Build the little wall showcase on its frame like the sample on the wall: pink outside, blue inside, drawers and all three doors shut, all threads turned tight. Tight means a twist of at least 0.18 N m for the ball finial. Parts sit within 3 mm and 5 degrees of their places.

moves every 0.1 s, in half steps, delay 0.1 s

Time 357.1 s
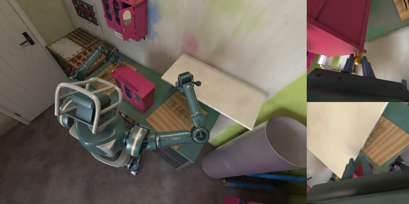C560 R553695393515591539510538408022e563679307 L444730483576564493510499599025e366707422

L500500500500500500500
hold
L490492502
L473478503
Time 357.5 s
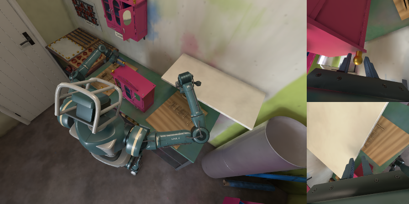C560 R553695393515591539510538408022e563679307 L444730483576564493510499599038e366707422

L450476505501496502504
L424488508503488503500
L410516510506480504500e418506473
L410546510507474506500e410516461
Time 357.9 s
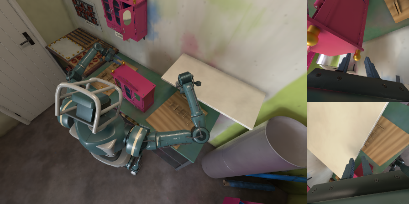C560 R553695393515591539510538408022e563679307 L434726484576565497506498600042e358706420

L413566506505470506500e411518454
L418574504507468506500
L424578497507466506500
L432582489506466504500
